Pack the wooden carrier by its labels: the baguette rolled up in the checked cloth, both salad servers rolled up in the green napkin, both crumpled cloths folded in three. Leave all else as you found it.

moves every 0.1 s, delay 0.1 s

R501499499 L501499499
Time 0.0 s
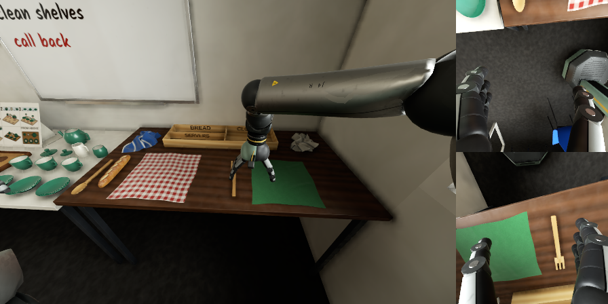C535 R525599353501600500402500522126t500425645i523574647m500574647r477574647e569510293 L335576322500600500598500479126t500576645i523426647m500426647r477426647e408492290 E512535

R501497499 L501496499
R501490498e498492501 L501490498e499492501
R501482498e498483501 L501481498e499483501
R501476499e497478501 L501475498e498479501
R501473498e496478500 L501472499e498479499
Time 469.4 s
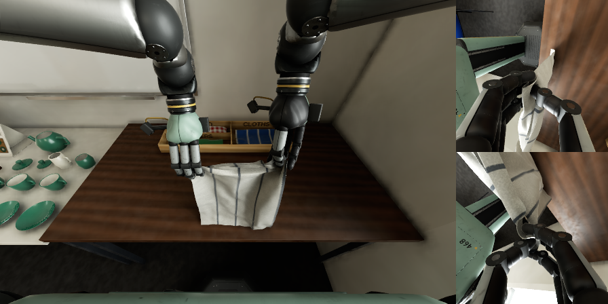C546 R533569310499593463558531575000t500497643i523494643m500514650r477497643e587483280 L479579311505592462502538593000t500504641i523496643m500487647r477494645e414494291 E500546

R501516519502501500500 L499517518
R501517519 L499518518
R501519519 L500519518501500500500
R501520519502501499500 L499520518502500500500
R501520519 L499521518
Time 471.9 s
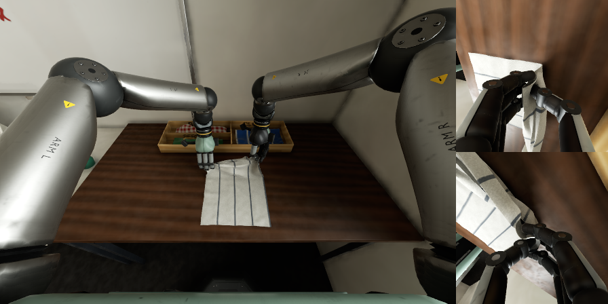C546 R533623361500599484564512576000t500497643i523494643m500514650r477497643e569515312 L480632357502596472501528596000t500504641i523496643m500487647r477494645e439530318 E500546

R502518516506500499500 L499514512503500501500e511522505
R501518516506501499500 L498513511503500501500e509515503
R501518516505502500500 L498511511504500501500e508511502
R502518515505502500500 L499510510504500500500
R502517514505501500500 L499510510504500500500
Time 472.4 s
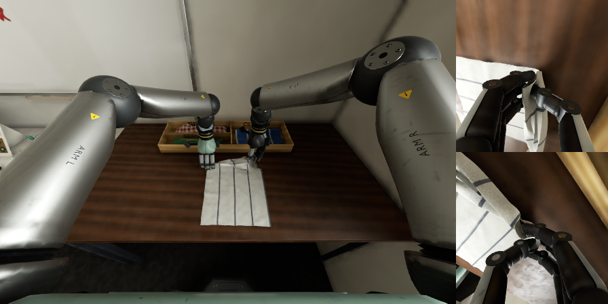C546 R533634370499600493565506576000t500497643i523494643m500514650r477497643e567523315 L480640364500597477501523597000t500504641i523496643m500487647r477495645e444538319 E500546

R502517514505501499500 L498510509504500500500e503514502
R501517514505501499500 L498508508504500500500e501514502
R501516513505501500500 L497507507504500501500
R502515512505501500500 L497506507504500501500
R503509508 L498503504503500500500
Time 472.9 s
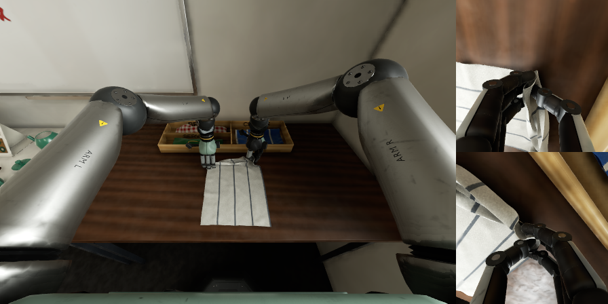C546 R533643378499600501566500575000t500497643i523494642m500514650r477497643e565531318 L480645370500599484501516599000t500504641i523496643m500487647r477495645e445543320 E500546

hold
R502499501501501499500
hold
Rt500512494r500501501 L498499499
R503499500t500505496i500507502m500486493r500505501 L499499499t500498499i500497501m500507498r500499500
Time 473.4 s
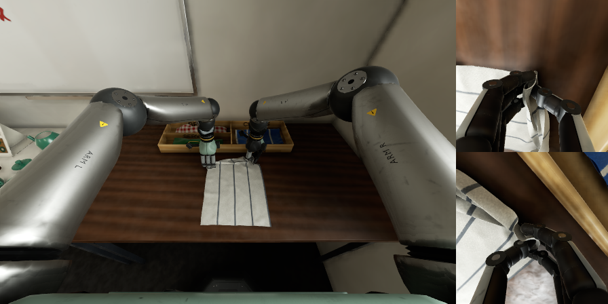C546 R533646380499600503567498574000t500497643i523493642m500514650r477497643e565533318 L480646371500599486501514599000t500504641i523496643m500487647r477495645e444543320 E500546

R502499499t500493500i500517504m500497495r500514503 Lt500508502i500491502m500500499r500492501
R502499499t500485501i500518503m500504496r500519503 L499499498t500515504i500487503m500496500r500488502
R501499499t500483502i500521504m500505497r500517503 Lt500516504m500494500r500488502
Rt500486502i500516502m500507499 Lt500512502i500493501r500493501
Rt500497501i500505501m500499500r500501501 Lt500504501i500499501m500499500r500499500
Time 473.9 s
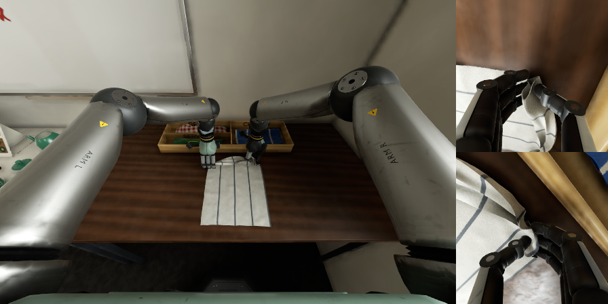C546 R533646380500600504567498574010t500487644i523510645m500515646r477513646e565533318 L480646371500599486501514599012t500514644i523485646m500485647r477485646e444543320 E500546

R500498499t500498500i500503500m500501500r500502500 L500498499t500503500i500497500m500498500r500498500
R500496499t500496500i500504500m500503500r500504500 L500496499t500505500i500494500m500495500r500495500
R500494498t500492500i500508500m500508500r500509500 L500495499t500509500i500490500m500491500r500491500
R500493498t500489500i500511500m500511500r500511500 L500494499t500509500i500490500m500491500r500491500
R500492499i500508500 L500493500t500507500r500493500
